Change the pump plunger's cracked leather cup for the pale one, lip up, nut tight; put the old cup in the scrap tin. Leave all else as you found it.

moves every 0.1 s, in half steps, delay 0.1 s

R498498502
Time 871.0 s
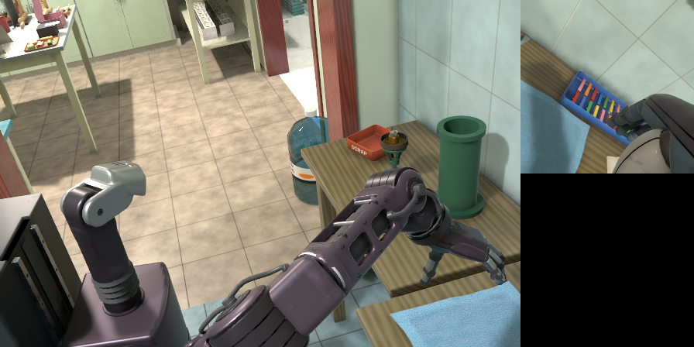C531 R548647394500600500600500504080t513490603i518589604m503590605r489590602l476588586e477611345

R495498503500496500500
R489498506500492500500
R480498511500484500500
R471496513500474500500
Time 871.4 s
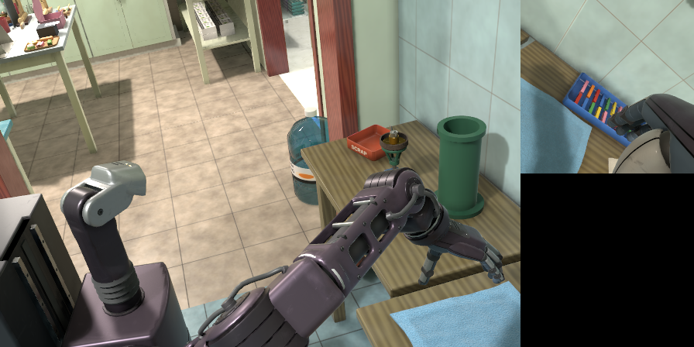C531 R547647394500600500600500508080t513490603i518589604m503590605r489590602l476588586e477611344

R465494516500468500500
R460494517500464500500
R458494521500462500500
R456496521500460500500
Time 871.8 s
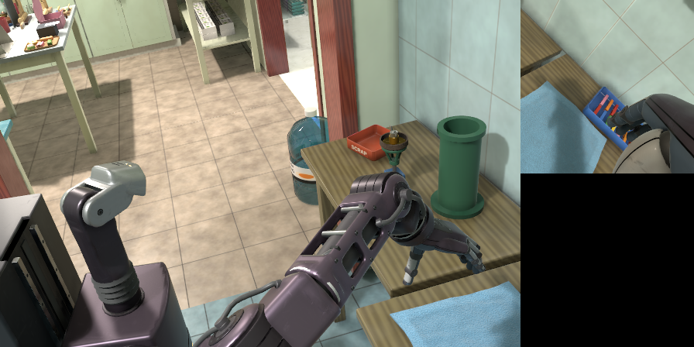C531 R540646397500600500595500530080t513490603i518589604m503590605r489590602l476588586e475612339

R458496519500460500500e494506475
R458496519500460500500
R458494519500462500500
R458496521500462500500
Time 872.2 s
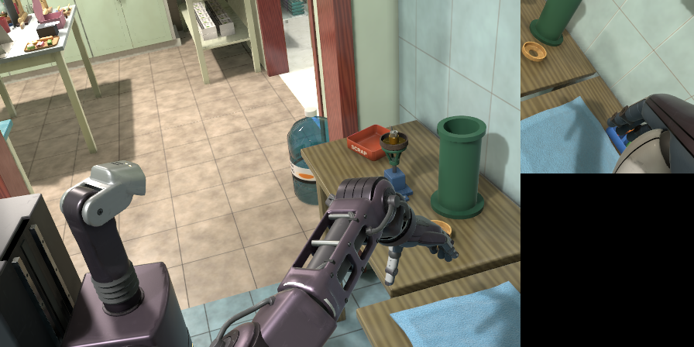C531 R532645401500600500583500555080t513490603i518589604m503590605r489590602l476588586e474614334

R458496519500462500500
R458496519500460502500
R458494519500460502500
R458494519500462500500
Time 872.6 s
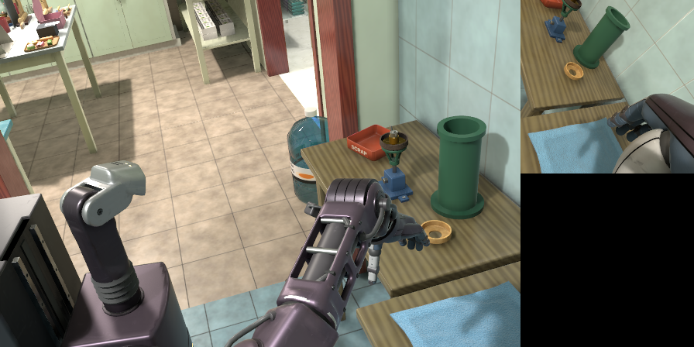C531 R523644404500600500566500575080t513490603i518589604m503590605r489590602l476588586e475616331

R458496521500462500500e503508496
R458496519500462500500
R458494521500460500500
R458496519500460500500
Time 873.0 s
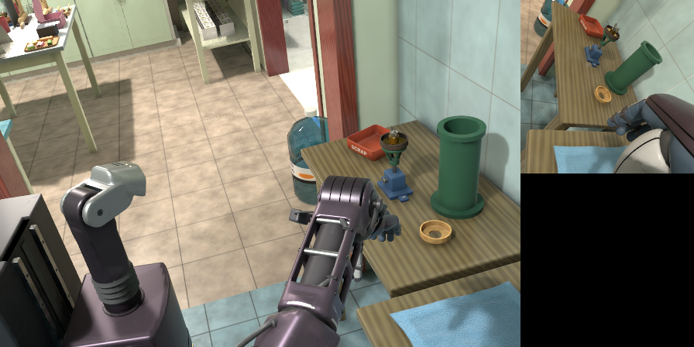C531 R515643408501600500543500590080t513490603i518589604m503590605r489590602l476588586e476618330

R458496519500462502500
R460496517500464502500
R466496518500468500500
R471496515500474500500
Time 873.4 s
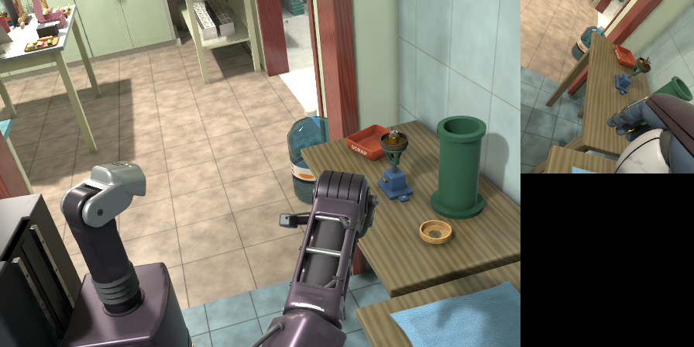C531 R507642411500600500518500598080t513490603i518589604m503590605r489590602l476588586e479621331

R478498512500480500500e503500507
R482498507500486500500
R489498506500492500500
R495500505500496502500
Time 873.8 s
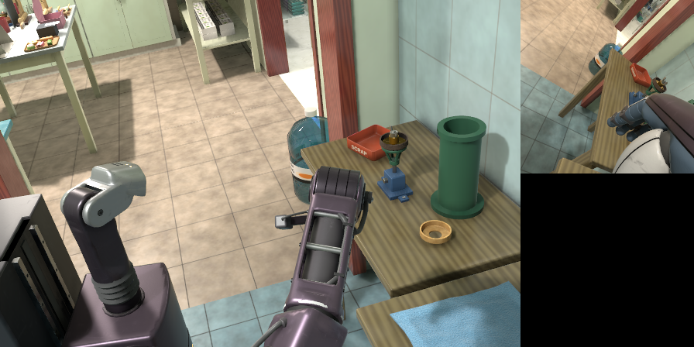C531 R503642413501600500505500600080t513490603i518589604m503590605r489590602l476588586e480621332

hold
R500500502
R498498502
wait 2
R497498504
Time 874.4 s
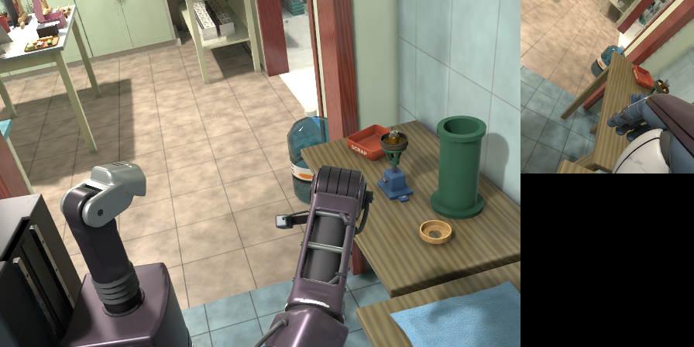C531 R503642413500600500504500600080t513490603i518589604m503590605r489590602l476588586e480622333

R497498506
hold
hold
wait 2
B501504500
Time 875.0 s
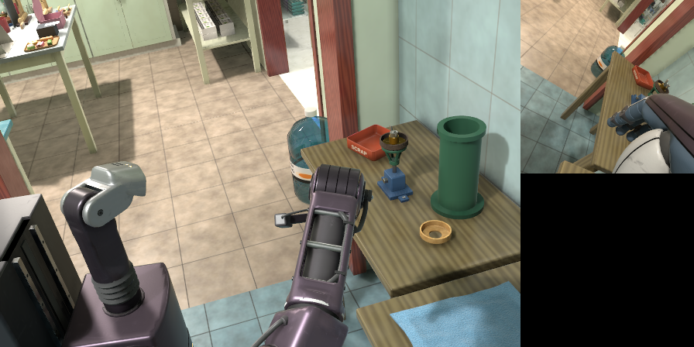C531 R503642413500600500504500600080t513490603i518589604m503590605r489590602l476588586e480622333

B502510500
B503516500
B504523500
B506529500
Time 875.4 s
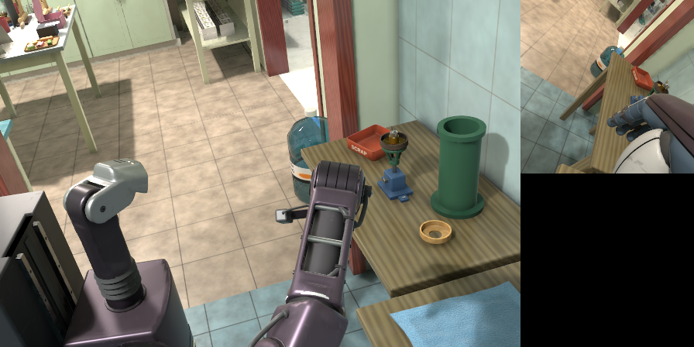C531 R503642417500600500504500600080t513490603i518589604m503590605r489590602l476588586e481621337

B507535499
B508540499
B509546500
B510549500
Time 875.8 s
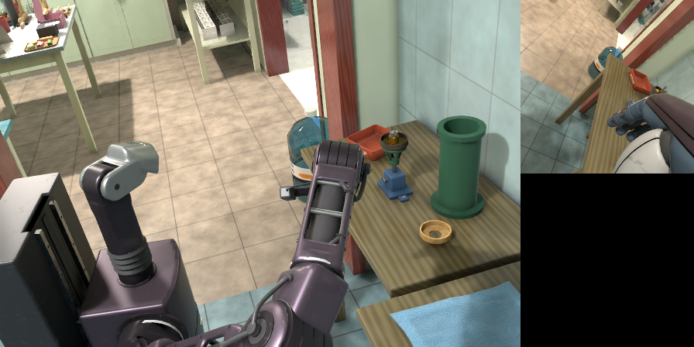C531 R506642431500600500505500600080t513490603i518589604m503590605r489590602l476588586e483621352

B511554500
B512558499
B513563499
B513566500
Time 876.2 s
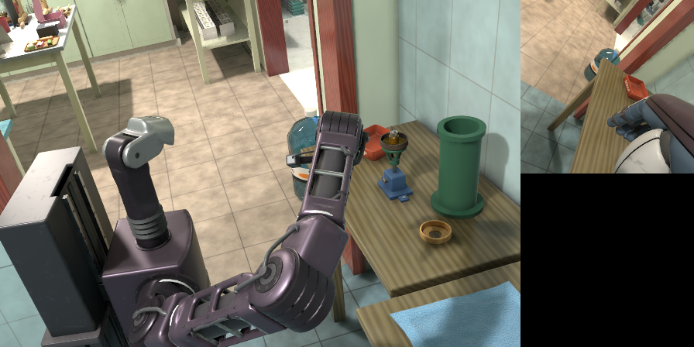C531 R509642455500600500505500600080t513490603i518589604m503590605r489590602l476588586e487621375

B514568500
B514569499
B514570499
B514571500
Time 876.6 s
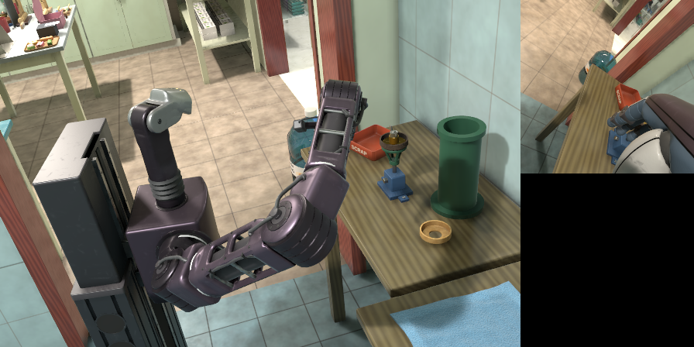C531 R514642485500600500505500600080t513490603i518589604m503590605r489590602l476588586e492622405

B515572500
B515571499
B514569499
B513567499
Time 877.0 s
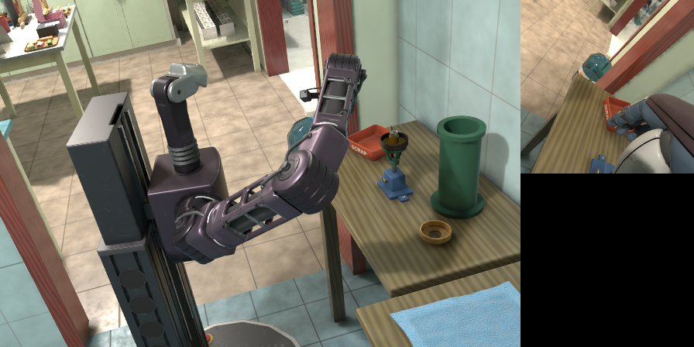C531 R519642516500600500505500600080t513490603i518589604m503590605r489590602l476588586e497622436

B513566500
B512562500
B512560500
B511554499
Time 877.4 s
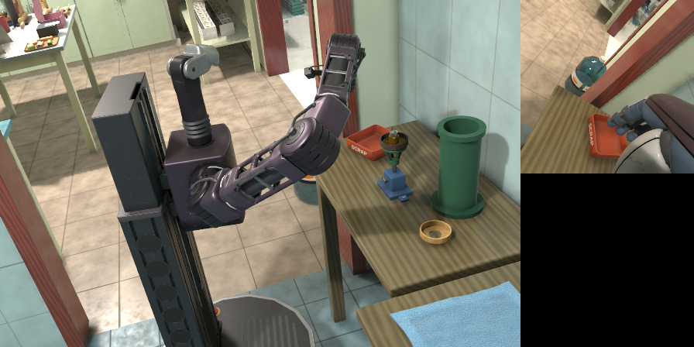C531 R524642545500600500505500600080t513490603i518589604m503590605r489590602l476588586e501622465

B511551499
R498500500 B509546500
B508542500
B507535500
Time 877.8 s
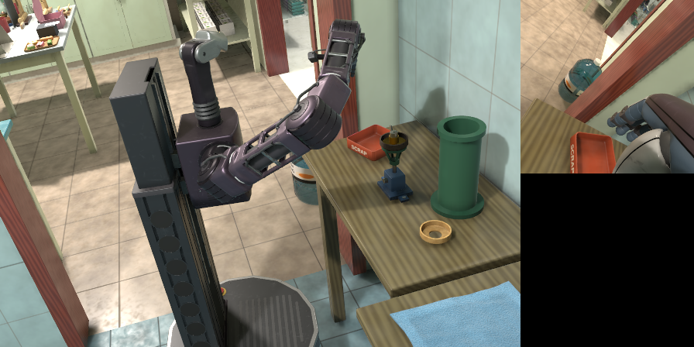C531 R528642567500600500505500600080t513490603i518589604m503590605r489590602l476588586e505622487

B506529500
B505523500
B504518499
B502511499
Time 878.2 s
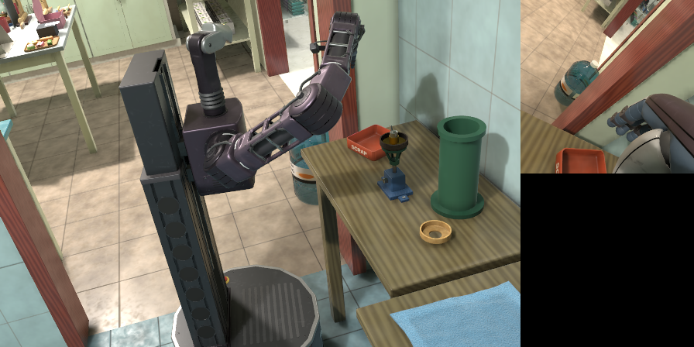C531 R530642581500600500505500600080t513490603i518589604m503590605r489590602l476588586e507622501

hold
hold
hold
hold
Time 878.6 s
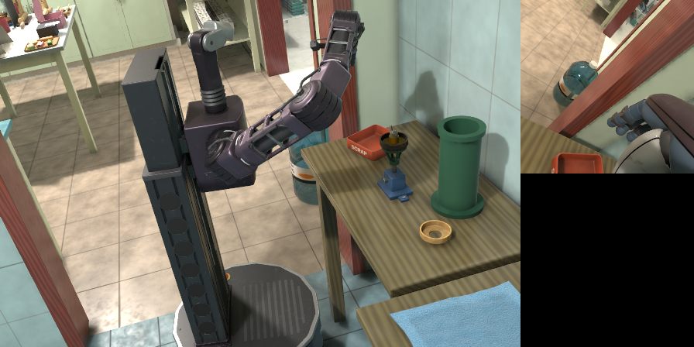C531 R530642584500600500505500600080t513490603i518589604m503590605r489590602l476588586e507622504

hold
R503500496500506500500
R508500487500514500500
R517500475500524500500
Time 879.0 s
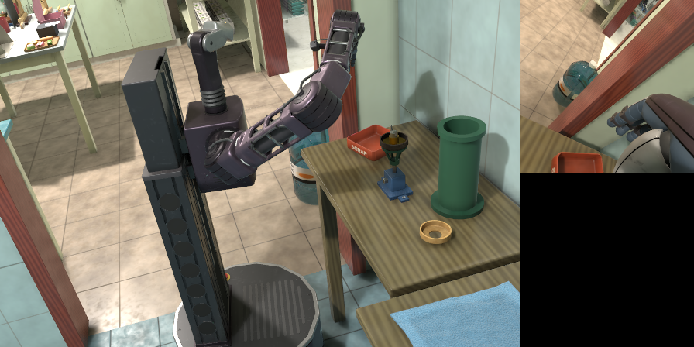C531 R531642583500600500507500600080t513490603i518589604m503590605r489590602l476588586e507622503

R522500465500530500500
R525500460500536500500
R528500456498540500500
R530502457498542500500e472490473
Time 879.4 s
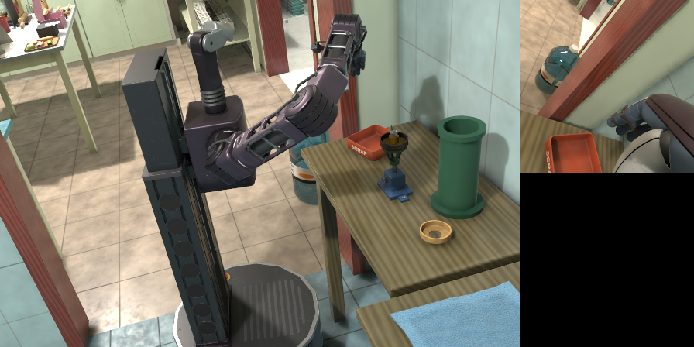C531 R535642577499600501526499597080t513490603i518589604m503590605r489590602l476588586e504621498

R530502455498542500500e472490475
R530500455500542500500e474492475
R530500455500542498500e475494479
R530500455500542498500
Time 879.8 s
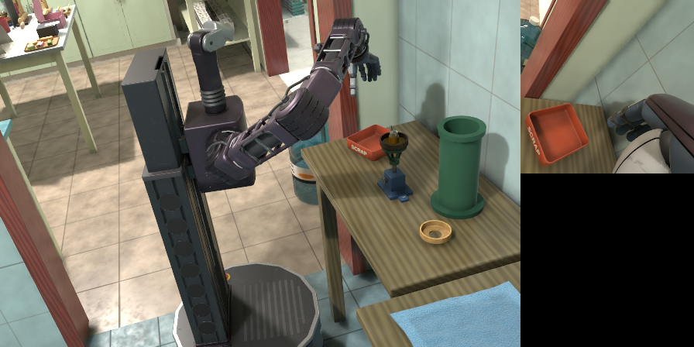C531 R541642567499600500553500585080t513490603i518589604m503590605r489590602l476588586e499620493

R530500455498542500500
R530500455498542500500
R530502455498542500500
R530502455500542500500
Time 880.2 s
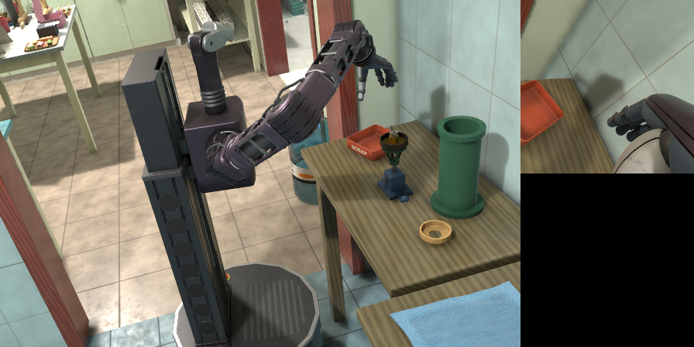C531 R548643558500600500575500566080t513490603i518589604m503590605r489590602l476588586e495619489

R530502457500542500500
R527506462498540500500e486488498
R522512469498536500500
R516524476498526500500
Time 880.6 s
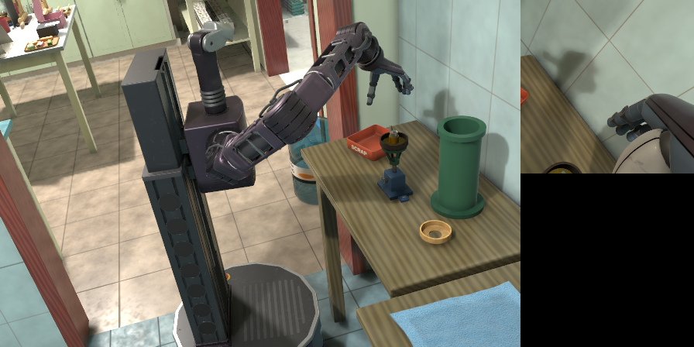C531 R554643549499600500591500542080t513490603i518589604m503590605r489590602l476588586e493618488

R512534480498514498500
R508538487500506500500
R503532494500502500500
hold
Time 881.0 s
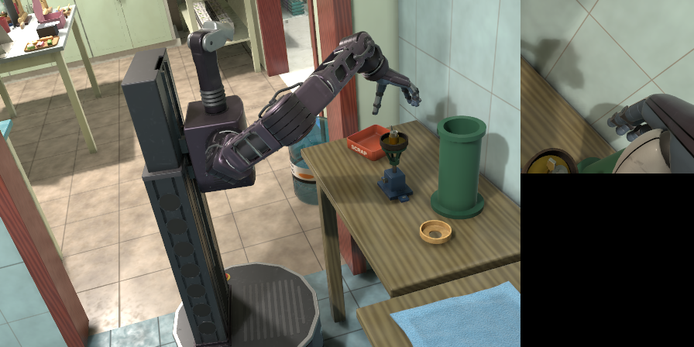C531 R557649544500600500595500530080t513490603i518589604m503590605r489590602l476588586e492619486

R497506504
hold
hold
hold
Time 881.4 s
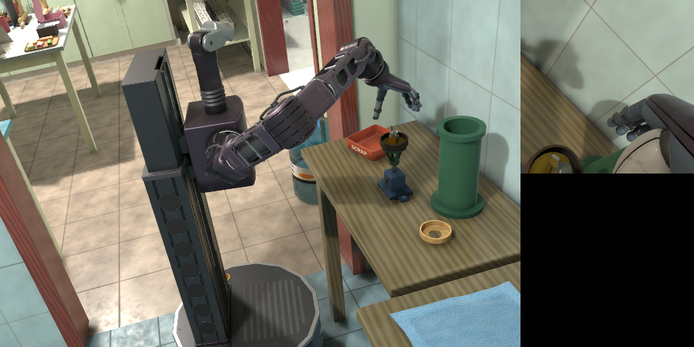C531 R557652544500600500595500530080t513490603i518589604m503590605r489590602l476588586e492620486

hold
hold
R500500500
hold
hold
R500498502
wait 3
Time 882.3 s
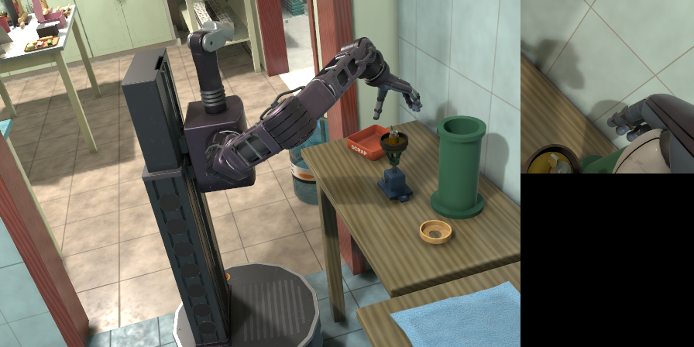C531 R557652544500600500595500530080t513490603i518589604m503590605r489590602l476588586e493620486

Ri501500500r500493501l500499501
Rm501500500r500468497l501483506
Ri502500500m502500500r501447475l505456499
Rr502454458l506447476
Rr502476461l504464460
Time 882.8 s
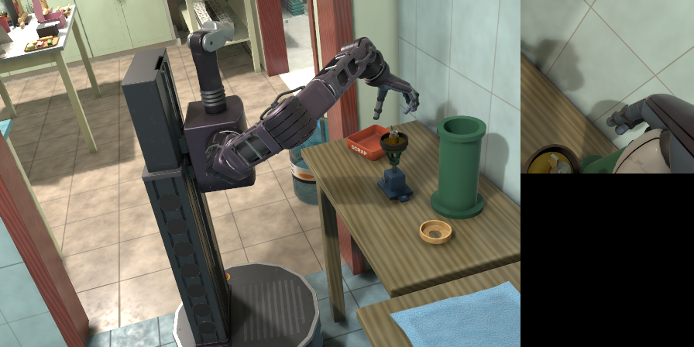C531 R557652544500600500595500530080t513490603i519589604m505590605r491546590l480557590e493620486

Rr501495479l501488466
Rr500500491l500500484
Rr500500495l501500496
R502504502t500511501i500492501m500489500l501500498
